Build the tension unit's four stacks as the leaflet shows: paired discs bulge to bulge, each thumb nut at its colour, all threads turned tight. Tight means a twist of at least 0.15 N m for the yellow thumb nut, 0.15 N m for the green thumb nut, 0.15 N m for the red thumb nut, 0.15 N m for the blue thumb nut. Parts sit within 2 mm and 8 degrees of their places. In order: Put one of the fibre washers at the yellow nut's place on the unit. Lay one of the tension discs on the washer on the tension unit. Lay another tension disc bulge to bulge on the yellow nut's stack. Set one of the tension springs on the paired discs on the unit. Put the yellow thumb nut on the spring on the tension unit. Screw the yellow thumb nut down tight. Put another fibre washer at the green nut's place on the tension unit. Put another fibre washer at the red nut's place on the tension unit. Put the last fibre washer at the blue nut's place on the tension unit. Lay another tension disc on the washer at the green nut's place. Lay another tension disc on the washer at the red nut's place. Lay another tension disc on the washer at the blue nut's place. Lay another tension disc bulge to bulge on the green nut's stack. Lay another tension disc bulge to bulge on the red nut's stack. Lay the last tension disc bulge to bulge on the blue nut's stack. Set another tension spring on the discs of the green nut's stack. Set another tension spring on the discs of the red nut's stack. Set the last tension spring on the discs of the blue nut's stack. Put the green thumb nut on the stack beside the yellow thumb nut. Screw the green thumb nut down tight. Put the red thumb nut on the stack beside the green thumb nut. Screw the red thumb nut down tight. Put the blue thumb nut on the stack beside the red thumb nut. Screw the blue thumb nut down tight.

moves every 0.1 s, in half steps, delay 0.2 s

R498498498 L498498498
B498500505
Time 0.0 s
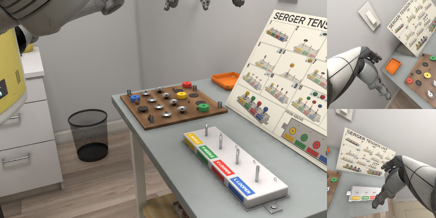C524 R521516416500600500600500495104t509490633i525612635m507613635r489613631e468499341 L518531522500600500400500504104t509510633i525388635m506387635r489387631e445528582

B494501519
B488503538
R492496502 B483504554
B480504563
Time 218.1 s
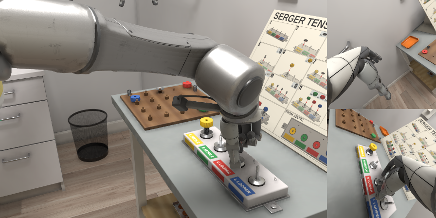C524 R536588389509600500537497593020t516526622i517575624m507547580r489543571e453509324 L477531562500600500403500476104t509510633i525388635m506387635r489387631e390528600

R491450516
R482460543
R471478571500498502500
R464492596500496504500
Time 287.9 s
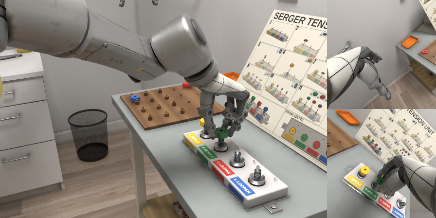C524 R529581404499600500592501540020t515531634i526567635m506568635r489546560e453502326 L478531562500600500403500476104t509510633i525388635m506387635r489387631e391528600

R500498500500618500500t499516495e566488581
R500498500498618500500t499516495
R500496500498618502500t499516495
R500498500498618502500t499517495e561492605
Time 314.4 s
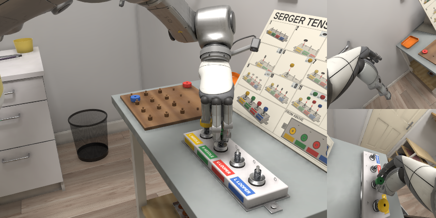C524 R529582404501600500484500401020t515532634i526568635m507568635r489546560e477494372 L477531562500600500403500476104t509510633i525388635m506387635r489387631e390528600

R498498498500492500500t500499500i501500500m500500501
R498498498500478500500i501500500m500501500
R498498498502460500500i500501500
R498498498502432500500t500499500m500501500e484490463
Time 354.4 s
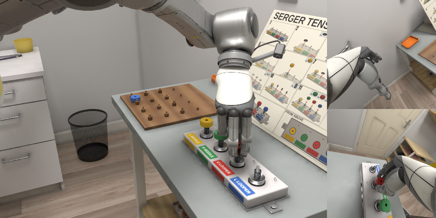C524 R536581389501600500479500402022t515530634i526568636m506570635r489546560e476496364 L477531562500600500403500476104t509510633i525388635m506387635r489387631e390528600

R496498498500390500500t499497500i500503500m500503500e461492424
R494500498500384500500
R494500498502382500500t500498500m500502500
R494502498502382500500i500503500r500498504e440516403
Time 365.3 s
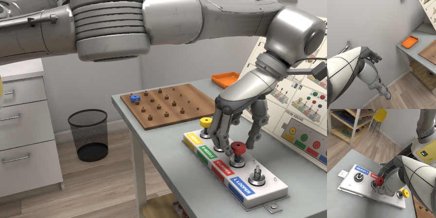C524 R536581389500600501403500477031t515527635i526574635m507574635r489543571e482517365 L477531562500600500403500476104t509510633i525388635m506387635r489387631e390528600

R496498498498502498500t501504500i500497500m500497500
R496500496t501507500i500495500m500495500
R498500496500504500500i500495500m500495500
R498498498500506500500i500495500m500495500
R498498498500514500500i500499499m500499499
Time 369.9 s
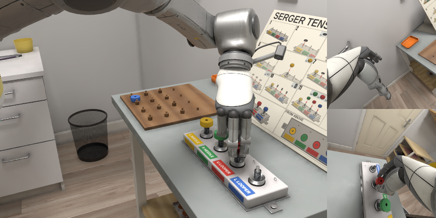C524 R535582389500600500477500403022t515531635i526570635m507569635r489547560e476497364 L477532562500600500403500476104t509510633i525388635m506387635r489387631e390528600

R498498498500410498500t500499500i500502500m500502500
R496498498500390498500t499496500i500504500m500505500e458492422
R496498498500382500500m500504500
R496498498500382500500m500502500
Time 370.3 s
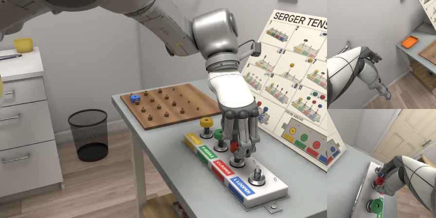C524 R536582389500600500526500404026t515529635i526571635m507571635r489547560e472495357 L477532563500600500403500476104t509510633i525388635m506387635r489387631e390528600

R496500498502382500500r500498505e438516405
R496500498502382498500t500501500
R496498498502382498500r500499506
R498498496502386498500r500499506e443512438
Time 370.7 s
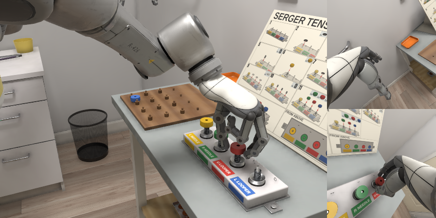C524 R535582389499600499589500455032t515526634i526574635m507574635r489545563e461496338 L477531562500600500403500476104t509510633i525388635m506387635r489387631e390528600

R498498496504394500500r500499505
R498496496504404500500
R500496496502418500500r500499502
R504494496502430498500e506492510
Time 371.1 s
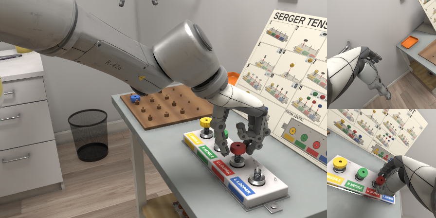C524 R534582389500600499595501530031t515527634i526574635m507574635r489544570e450498326 L477531562500600500403500476104t509510633i525388635m506387635r489387631e391528600

R502496498500436498500e514516503
R500498500500432500500e520544495
R498498500500424500500e530562497
R498498500500418502500
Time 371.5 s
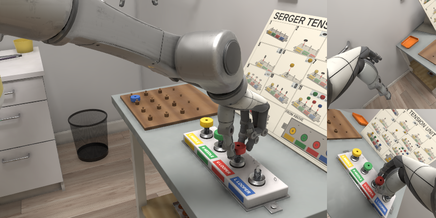C524 R535582388501600499569500572031t515527634i526574635m507574635r489543571e449498325 L477531562500600500403500476104t509510633i525388635m506387635r489387631e391528600

R498498500500408502500
R498498502500394502500
R498498502500384500500
R498500500500380500500e588544592
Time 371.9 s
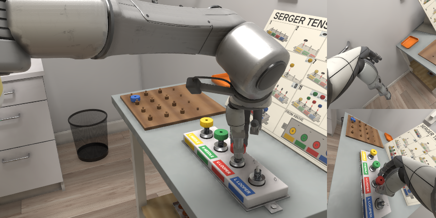C524 R535582388501600500516500599031t515527634i526574635m507574635r489543572e456509327 L477531562500600500403500476104t509510633i525388635m506387635r489387631e390528600

R498500500498380502500
R498498500496382502500e577528615
R498500500494382500500e563518611
R498498500494382500500
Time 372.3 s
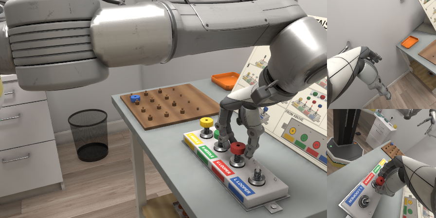C524 R535582388501600502437499578031t515527634i526574635m507574635r489543572e471517342 L478531562500600500403500476104t509510633i525388635m506387635r489387631e390528600

R498496502494380500500e538500592
R498498500494382500500e525482575
R498496498494414500500
R498496498496458500500
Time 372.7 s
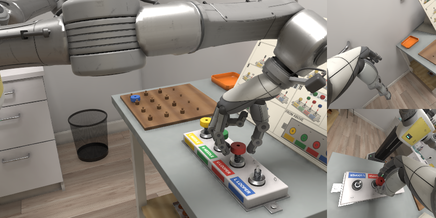C524 R535582389501600502400501506031t515527634i526574635m507574635r489543572e481520359 L477532562500600500403500476104t509510633i525388635m506387635r489387631e390528600

hold
hold
hold
hold
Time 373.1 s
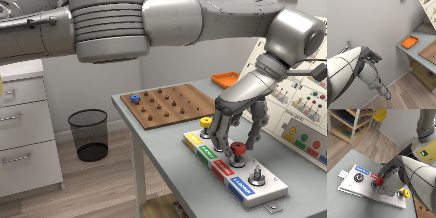C524 R535582389500600501403500478031t515527634i526574635m507574635r489543572e482517364 L477531562500600500403500476104t509510633i525388635m506387635r489387631e390528600

Rt501503500i500498500m500497500
Rt501506500i500495500m500495500
R498498498500504500500i500495500m500495500
R498498498500506500500t500501500i500495500m500495500
R498498498500516500500i500495500m500499500
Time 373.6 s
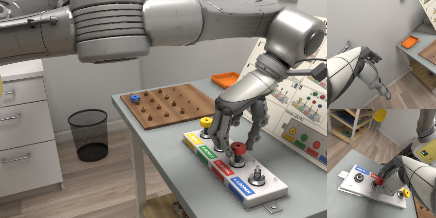C524 R536582389500600501402500478026t515530635i526572635m507571636r489543572e482517364 L477531562500600500403500476104t509510633i525388635m506387635r489387631e390528600

R498498498500530498500t500503499i500499500m500498499e502498506
R498500498500564498500t501510498i499498499m500495498r500501499
R498498498500594500500t502515496i499495498m500492497r500500497
R498498498502612500500t501514496i499494498r500500497e480496449
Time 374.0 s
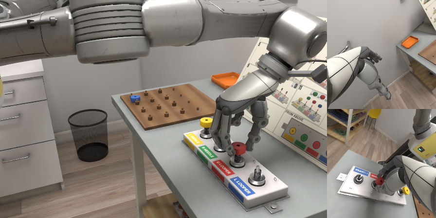C524 R536582389500600501401500489023t515530635i526568636m507570636r489543572e482517364 L477531562500600500403500476104t509510633i525388635m506387635r489387631e390528600

R498498498502618500500t501515496i499493498m499491496r500500497
R496498498502618500500t501516496m499490496r500500497e454478416
R496498498502618500500t501516495i498492498m499489496r500500497
R498498498502618498500t501516495r500500497e432466409
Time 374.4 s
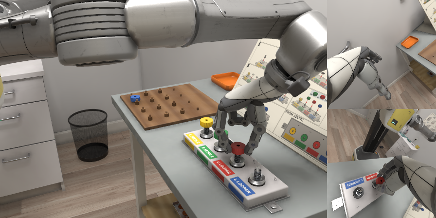C524 R535582389501600499419501558020t516533634i526568635m507570636r489543568e477515354 L477531562500600500403500476104t509510633i525388635m506387635r489387631e390528600

R498498498504620498500t501516495r500501497
R498498498504618498500t501516495r500501497e423452429
R500498498502614498500t501516495i499492497r500501497
R500498498502596498500t501516495
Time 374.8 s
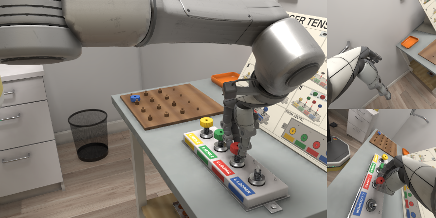C524 R535582389500600499478501598020t516533634i525568635m506570636r489543565e464508335 L477531562500600500403500476104t509510633i525388635m506387635r489387631e390528600

R500498498502578496500t501516495r500501498e466448494
R500498498500566496500t501516495
R500498498500562496500t501516495r499502499
R500498498500556498500t501516495e493458518
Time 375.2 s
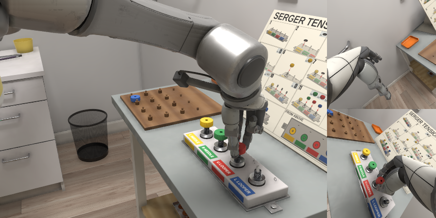C524 R535582389499600500555500584020t516533634i526568635m506570636r489545561e452497328 L477531562500600500403500476104t509510633i525388635m506387635r489387631e391528600

R498498498500550500500t501516495e494498494
R498498498500550498500t501516495e495534474
R498498498500552498500t500516495e497544472
R498498498500570498500t500516495e509548482
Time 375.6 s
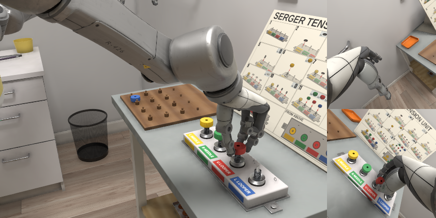C524 R535582389499600500583501555020t516533634i526568635m506570636r488547560e450490331 L477532563500600500403500476104t509510633i525388635m506387635r489387631e391528600

R498498498500594498500t500516495
R500498498500612498500t500516495
R500498498500618498500t500516495
R500498498500618500500t500516495e570482589
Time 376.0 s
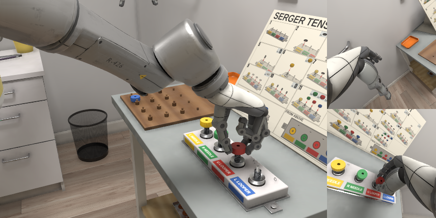C524 R535582389500600501600500509020t516533634i526568635m506570636r488547560e451498327 L477531562500600500403500476104t509510633i525388635m506387635r489387631e390528600

R500498498498618500500t500517495i499493498
R500496498498618500500t500517495e567484607
R498498498498618502500t500517495m500491496
R498498498500618502500t500517495
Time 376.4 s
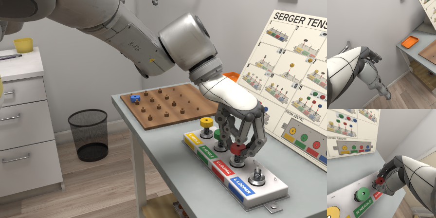C524 R535582389500600502580501440020t516532634i526567635m506569636r488547560e463495342 L477532562500600500403500476104t509510633i525388635m506387635r489387631e391528600

R498498496498616502500t500517495e548506598
R498498498498590500500t500517495
R498496500498554500500t500518495
R496496498500524500500t500518495
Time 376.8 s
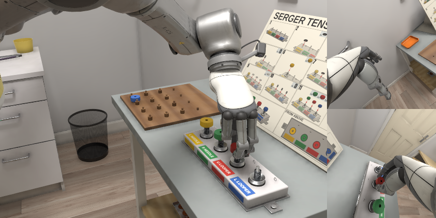C524 R536582389500600501499501400020t515532634i526567635m507569635r488547560e474495360 L478532562500600500403500476104t509510633i525388635m506387635r489387631e390528600

Rt500515496i499495499m500491497
Rt499514496i499496499m500492497
Rt500516496i499495499
Rt500515496
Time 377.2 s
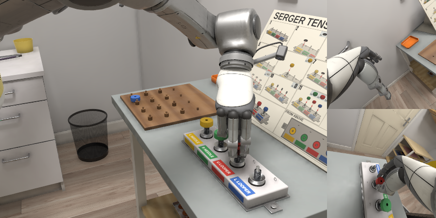C524 R536582389501600500473501404020t515532634i526567635m507569635r488547560e476496366 L478532562500600500403500476104t509510633i525388635m506387635r489387631e390528600

R498498500500496500500t500507498i499498499m500496498
R498498498500492500500t500499500i500500499m499500500
R496498498500478500500i500501500m500501500
R496498498500462500500t500499500e491492486
R498498498500434500500i500501500m500501500
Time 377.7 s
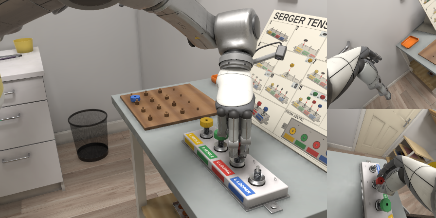C524 R536582389501600500476500403022t515531634i526568635m507570636r488547560e476496365 L477531562500600500403500476104t509510633i525388635m506387635r489387631e390528600

R498498498500406500500t500499500i500502500m500502500
R496498498500388500500t499497500i500504500m500504500e458492420
R496498498502382498500t499496500
R496500498502380498500t500498500r500499503e442508402
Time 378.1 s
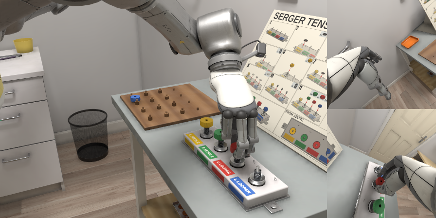C524 R536582389500600500518500402025t515529634i526570635m507571636r488547560e472494358 L477532563500600500403500476104t509510633i525388635m506387635r489387631e390528600

R496500498502380500500i500501500r501497506
R496500500500380500500r501497507e435536399
R496498498502380498500t500501500m500499500r500498507
R496498496502386498500
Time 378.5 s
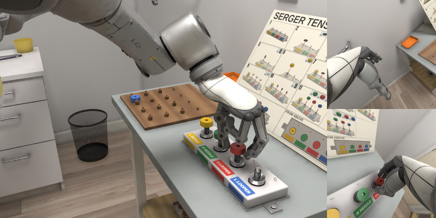C524 R535582389500600500585500447031t515526634i526573635m507575636r489545563e461494339 L477532562500600500403500476104t509510633i525388635m506387635r489387631e390528600

R496496496502394498500r500500503
R498496498502404498500e479488489
R500496498504418498500
R502496498502428498500e506494508
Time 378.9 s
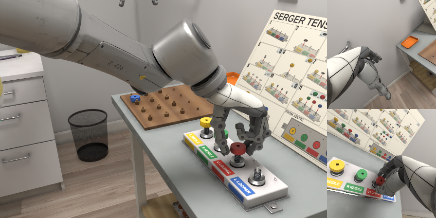C524 R535582389499600499597501523030t515527634i526574635m507574636r489543570e450500325 L477531562500600500403500476104t509510633i525388635m506387635r489387631e390528600

R500496498500434500500e514524499
R498498498500430500500e522548495
R498498498500424500500e530562499
R498498500500418500500
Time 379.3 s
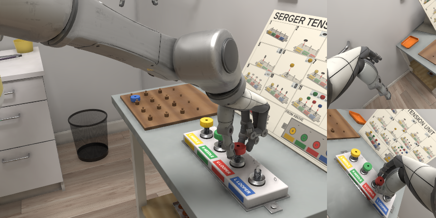C524 R535582389501600500576500565030t515527634i526574635m507574636r489543571e449499325 L477531562500600500403500476104t509510633i525388635m506387635r489387631e390528600

R496498502500406502500
R496498502500392502500i499500500
R498498502500384502500
R498500500498382502500e586542594
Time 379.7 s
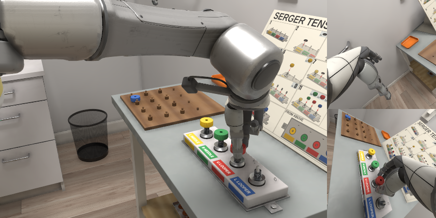C524 R535582388501600500522500597030t515527634i526574635m507574636r489543571e456510326 L477531562500600500403500476104t509510633i525388635m506387635r489387631e390528600

R498500500498382502500
R498498502496382500500e575524613
R498498500496382500500e563514613
R498496500494380500500
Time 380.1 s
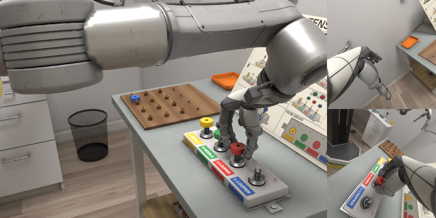C524 R536582388501600502444499583030t515527634i525574635m507574636r489543571e471518342 L478532562500600500403500476104t509510633i525388635m506387635r489387631e390528600

R498498500494380500500e536502588
R498498500494384500500e523480573
R498496498494418500500e512474550
R498496498494462500500
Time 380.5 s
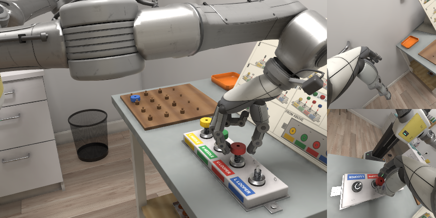C524 R536582389501600502401500514030t515527634i525574635m507574636r489543571e481520360 L477532562500600500403500476104t509510633i525388635m506387635r489387631e390528600

R498498496496490498500e505490518
hold
hold
hold
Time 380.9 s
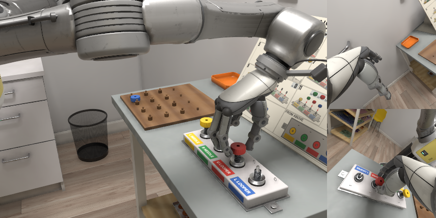C524 R535582389500600501403500478030t515527634i525574635m507574636r489543571e482516365 L477531562500600500403500476104t509510633i525388635m506387635r489387631e390528600

R498498500500502500500t501504500i500498500m500496500
Rt501506500i500495500m500494500
R498498498500504500500m500494500
R498498498500506500500t501505500i500495500m500499499
R498498498500514500500t501506498i500498499m499496498
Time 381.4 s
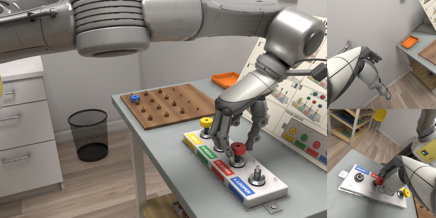C524 R536582389500600501402501478025t515531634i525572635m507571636r489543571e482515365 L477531562500600500403500476104t509510633i525388635m506387635r489387631e390528600

R498498498500528500500t502517495i499493498m499491496r500500498
R498500498500564500500t503525491i498489496m499487495r500500497
R498498496500596500500t502520493i499491497m500490496r500500497e489506470
R496498496502614500500t502522493i499489497m500489496r500500497e480492449
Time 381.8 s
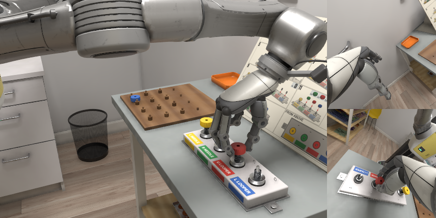C524 R536582389500600500401500489021t516532634i526570635m506569635r489543570e482515365 L477532562500600500403500476104t509510633i525388635m506387635r489387631e390528600

R496498496502618500500t502524491i498488496m500488495r500500497
R496496496502620500500t502527490i498487496m499487495r500500497
R496496496502618500500t502527490r500501497e440472407
R496496498502618498500t502527490r500501497
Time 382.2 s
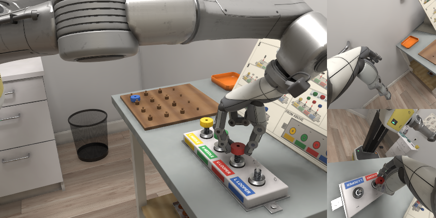C524 R536582389500600500413501549019t516533634i526570635m507568635r489543567e478514355 L477532562500600500403500476104t509510633i525388635m506387635r489387631e390528600

R496498498502618498500t502527490r500501497e426456419
R496498498504618498500t502526490i498486496r500501498
R496498498502616498500t502526490r500501498e432444451
R496498500502596498500t502526490r500501499
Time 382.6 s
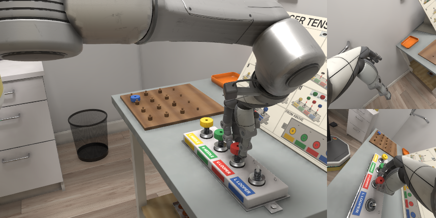C524 R535582389500600499488501599019t516534634i526570635m506568635r489545562e464507336 L477531562500600500403500476104t509510633i525388635m506387635r489387631e390528600

R496498500502576498500t502526490i497486495r500501499e468442499
R496498502502564498500t502526490
R498498500500560498500t502526490m500488495e490426538
R498496500500552498500t502526490e493446532
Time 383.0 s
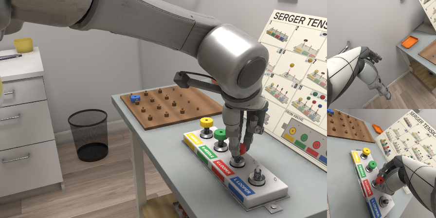C524 R535582388500600499554501584019t516534634i526570635m506568635r489546560e453495330 L477531562500600500403500476104t509510633i525388635m506387635r489387631e390528600

R496496500502546500500t502526490e494486504
R496498502502544500500t502526490e493526474
R496498502502544498500t502526490
R496498502500546498500t501526490e499548468
